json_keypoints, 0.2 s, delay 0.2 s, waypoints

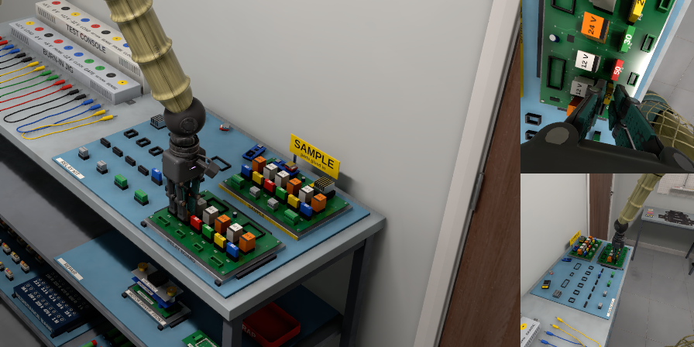R 624 -494 67, -1 0 -100, -100 6 1, 16. Base. Camera -365 -1565 1147, 63 54 -56, 68 -73 6
{"arm": {"points": [625.1, -493.5, 187.3, 641.9, -494.7, 67.1, 605.8, -492.5, 67.5]}, "base": [0.0, 0.0, 0.000]}

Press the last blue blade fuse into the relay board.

{"arm": {"points": [625.7, -478.9, 207.3, 642.3, -480.4, 87.1, 606.3, -478.5, 87.5]}}
